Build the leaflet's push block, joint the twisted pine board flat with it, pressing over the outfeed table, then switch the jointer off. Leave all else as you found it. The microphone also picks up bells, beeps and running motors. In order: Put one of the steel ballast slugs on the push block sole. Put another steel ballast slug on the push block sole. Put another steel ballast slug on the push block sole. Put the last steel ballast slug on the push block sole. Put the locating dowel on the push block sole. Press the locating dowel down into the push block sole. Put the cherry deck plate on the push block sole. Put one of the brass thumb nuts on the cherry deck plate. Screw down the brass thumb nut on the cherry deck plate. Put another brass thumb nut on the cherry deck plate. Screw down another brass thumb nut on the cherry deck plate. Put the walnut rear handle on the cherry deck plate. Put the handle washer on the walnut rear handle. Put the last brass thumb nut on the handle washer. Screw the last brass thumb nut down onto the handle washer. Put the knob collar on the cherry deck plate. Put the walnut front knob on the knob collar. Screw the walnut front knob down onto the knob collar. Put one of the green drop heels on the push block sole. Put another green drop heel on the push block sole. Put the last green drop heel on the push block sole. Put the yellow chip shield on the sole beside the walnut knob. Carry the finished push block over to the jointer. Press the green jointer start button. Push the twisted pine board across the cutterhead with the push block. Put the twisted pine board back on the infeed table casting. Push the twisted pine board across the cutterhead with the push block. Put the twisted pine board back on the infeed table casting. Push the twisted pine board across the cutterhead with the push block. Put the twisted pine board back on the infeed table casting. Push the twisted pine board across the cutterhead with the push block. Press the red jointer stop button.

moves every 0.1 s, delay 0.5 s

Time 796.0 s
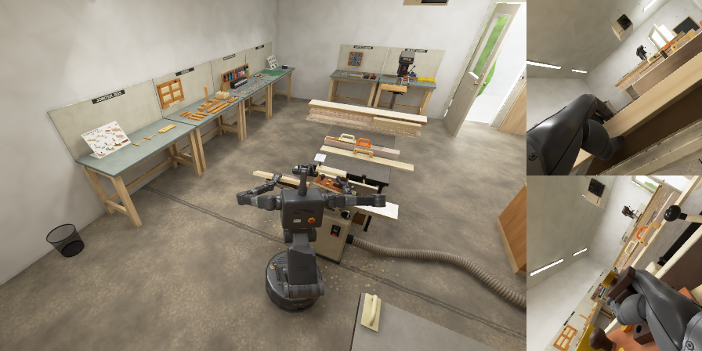C536 R659817672428478566569494572000t514551619i522550625m504543621r487547622l473550609e700788565 L537850712530571564469570436026t515472623i515431624m504431625r488432621l472432609e452827617

L509487520481499508500
L509490521482499508500
L509492521483499508500e547481520
L509492520484500507500e548493518
L509487515487500505500
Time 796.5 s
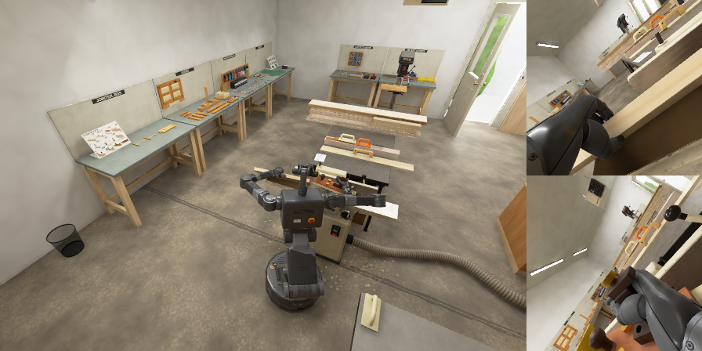C536 R659817671428477566569494573000t514551619i522550625m504543621r487547622l473550609e700788565 L540842720516592535459538417026t516472623i515431624m504431625r488433621l472432609e459796633

L506477509492500503500
L503465503496500501500
Rl503500499 L498454499t503456475i505531487r501507498
L493449495
Rl502500500 L484454492502500500500e491480494
